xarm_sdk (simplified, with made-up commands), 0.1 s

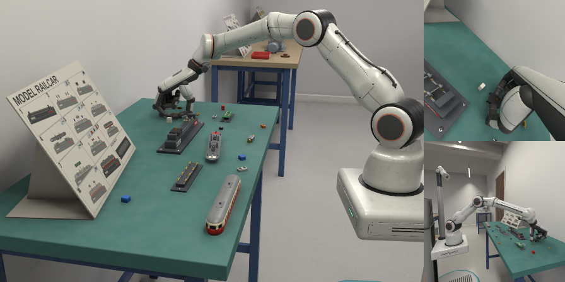R 722 -397 -3, 0 0 -100, 100 4 0, 10, tips 24 43 154, 25 88 155, 9 61 101, -14 57 90, -30 56 81. Base. Camera 486 1193 485, 6 -94 -34, -100 -6 0
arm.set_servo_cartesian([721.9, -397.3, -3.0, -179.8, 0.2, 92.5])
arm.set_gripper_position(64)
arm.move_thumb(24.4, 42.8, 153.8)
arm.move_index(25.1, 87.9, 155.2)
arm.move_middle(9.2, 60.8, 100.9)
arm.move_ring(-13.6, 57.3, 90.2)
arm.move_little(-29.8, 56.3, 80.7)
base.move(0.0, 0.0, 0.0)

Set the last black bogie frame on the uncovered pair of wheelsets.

arm.set_servo_cartesian([721.9, -397.2, 5.6, -179.8, 0.2, 92.6])
arm.set_gripper_position(0)
arm.move_thumb(25.1, 47.6, 152.8)
arm.move_index(26.0, 83.3, 154.3)
arm.move_middle(9.2, 60.8, 95.9)
arm.move_ring(-14.6, 57.3, 86.2)
arm.move_little(-29.2, 56.8, 77.8)
